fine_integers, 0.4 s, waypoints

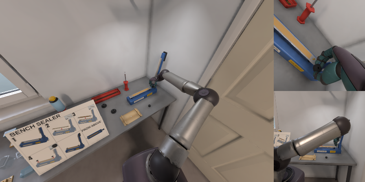R 669 -245 866, 6 -16 -99, 92 38 0, 18, tips 15 30 124, 24 64 125, 6 63 125, -10 42 56, -22 41 51. Base. Camera 22 127 1461, 71 -22 -67, -29 -96 0
66894,-24493,86603,16633,24932,-1454,1835,1483,3018,12427,2364,6385,12549,605,6322,12511,-987,4168,5624,-2177,4123,5100,0,0,0

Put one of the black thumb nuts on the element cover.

70515,-22461,86971,16615,24884,-1457,367,1572,4103,12147,2268,5736,12363,557,5802,12331,-994,4312,5557,-2128,4101,5111,-11,8,-1
